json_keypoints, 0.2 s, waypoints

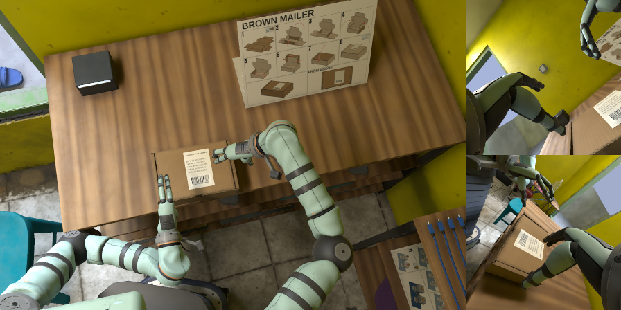R 531 -147 173, -1 8 -100, -8 99 8, 81, tips 13 -8 104, 18 87 105, 4 87 105. L 422 12 171, 80 26 -55, -51 -19 -84, 81, tips 13 9 104, 18 -85 106, 3 -87 106. Base. Camera 180 -183 1296, 31 3 -95, 15 -99 2
{"right": {"points": [531.8, -157.2, 292.7, 534.9, -197.4, 169.0, 526.9, -97.4, 177.3], "thumb": [12.7, -8.1, 104.0], "index": [17.7, 87.0, 104.9], "middle": [3.6, 87.1, 105.1]}, "left": {"points": [326.6, -18.8, 236.4, 396.5, 2.8, 128.8, 447.9, 22.1, 213.1], "thumb": [12.6, 9.0, 103.7], "index": [17.7, -84.5, 105.7], "middle": [3.5, -87.1, 105.6]}, "base": [0.0, 0.0, 0.000]}

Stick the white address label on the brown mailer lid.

{"right": {"points": [537.3, -166.6, 294.7, 539.8, -206.7, 170.9, 533.1, -106.6, 179.3], "thumb": [12.8, -8.4, 104.2], "index": [17.6, 87.0, 105.4], "middle": [3.9, 88.1, 105.3]}, "left": {"points": [326.1, -18.4, 237.0, 396.0, 3.2, 129.3, 447.4, 22.5, 213.6], "thumb": [12.2, 8.1, 104.3], "index": [17.7, -86.0, 105.7], "middle": [3.6, -87.3, 105.6]}}
